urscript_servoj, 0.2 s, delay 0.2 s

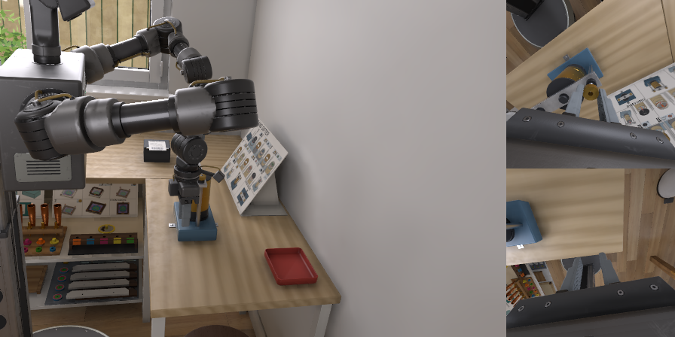R joints 108 25 -115 135 -67 0 16, 380 -181 961, 0 0 -100, 1 -100 0, 32. L joints 113 23 -113 112 -70 14 128, 485 169 1015, 0 0 -100, 76 65 0, 27. Torso joints 754. Base. Camera 161 -1164 1556, 35 85 -39, 94 -32 13
servoj([1.8933, 0.4327, -2.0011, 2.3617, -1.1628, 0.0075, 0.2876]) # right
rq_move(181) # right
servoj([1.9744, 0.4039, -1.9726, 1.9621, -1.2159, 0.2494, 2.2403]) # left
rq_move(194) # left
set_torso([0.754])
set_base([0.000, 0.000, 0.0000])

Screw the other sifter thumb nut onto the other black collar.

servoj([1.8931, 0.4333, -2.0012, 2.3614, -1.1627, 0.0075, 0.2868]) # right
servoj([1.9672, 0.4057, -1.9760, 1.9609, -1.2141, 0.2416, 2.2358]) # left
rq_move(217) # left
set_base([0.000, 0.000, -0.0001])
